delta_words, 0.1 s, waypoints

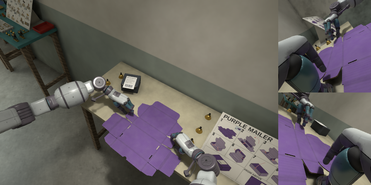R 229 976 491, -20 88 44, -37 -48 80, 19, tips 21 31 153, 23 86 154, 8 54 93. L -39 975 696, 43 88 -19, -81 47 36, 19, tips 22 -30 153, 22 -86 155, 8 -54 93. Base. Camera 1809, 2 75 66, 100 -3 0

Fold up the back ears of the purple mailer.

R left 12 away 9 tipaway 0 close 1t501500500i500500500m500500500 L right 11 up 1 near 9 cw 2 open 1t500500500i500501499m500500500 B500500500
